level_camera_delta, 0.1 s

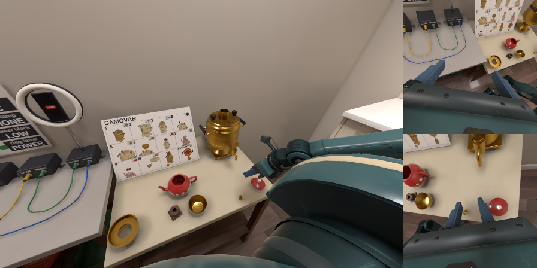R 200 449 356, -40 85 34, 79 13 59, 36. L -492 253 21, 11 70 71, 99 0 -16, 110. Base. Camera 570, 0 58 81, 100 0 0

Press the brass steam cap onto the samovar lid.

R502523473507470499500 L500500500
